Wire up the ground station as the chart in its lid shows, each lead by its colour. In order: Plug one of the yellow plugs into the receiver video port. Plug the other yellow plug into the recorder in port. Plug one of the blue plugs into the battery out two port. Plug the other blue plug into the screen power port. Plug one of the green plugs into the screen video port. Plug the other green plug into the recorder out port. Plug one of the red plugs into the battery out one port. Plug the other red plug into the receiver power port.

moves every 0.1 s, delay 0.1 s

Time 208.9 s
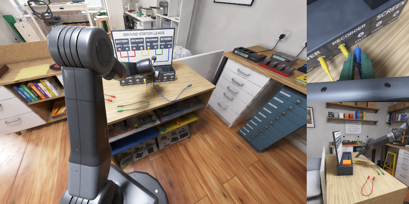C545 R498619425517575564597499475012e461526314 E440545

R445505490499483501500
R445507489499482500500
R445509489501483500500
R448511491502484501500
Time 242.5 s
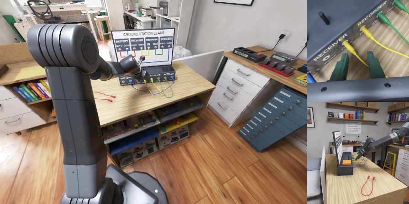C545 R482619422532580550584500446034e452526314 E440545

R457502482500528500500
R455502481500528500500
R455502481500528500500
R455502481500529500500
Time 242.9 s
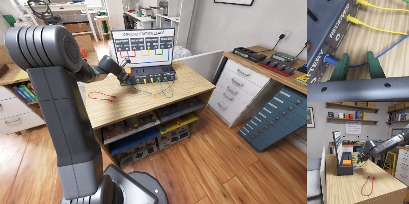C545 R465620415549580536560499420034e443527315 E440545

R454503481500529500500
R453503480500529501500
R453503480500529501500
R453503480500529500500
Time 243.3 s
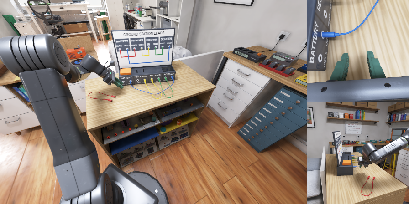C545 R443621406560580509515500401034e427534320 E440545

R453503480500528500500
R458502482500525501500
R466501485499521501500
R479501490499513501500
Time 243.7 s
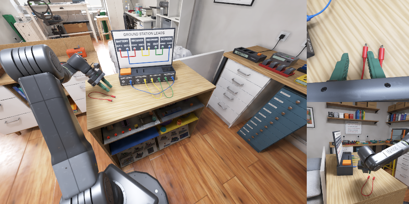C545 R425622398560579487479500402034e417542325 E440545

hold
R499499498500501501500
R501499499
hold
